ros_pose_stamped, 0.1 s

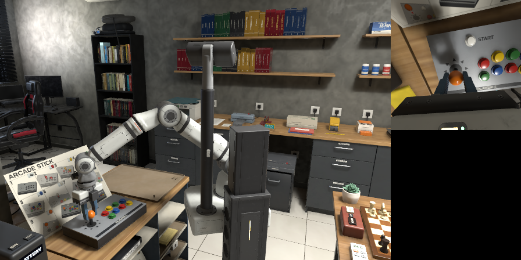R -69 630 898, 0 1 -100, 74 -68 0, 32. Base. Camera -1149 393 1533, 95 -17 -27, -18 -98 0
pose: {position: {x: -0.0690, y: 0.6300, z: 0.8978}, orientation: {x: -0.915, y: -0.403, z: -0.003, w: 0.002}}
gripper: {position: 0.0323}
base: {forward: 0.0000, left: 0.0000, turn_left: 0.000}

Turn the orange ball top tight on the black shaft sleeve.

pose: {position: {x: -0.0689, y: 0.6291, z: 0.8986}, orientation: {x: -0.989, y: -0.148, z: 0.001, w: 0.002}}
gripper: {position: 0.0009}
base: {forward: 0.0002, left: 0.0000, turn_left: 0.000}
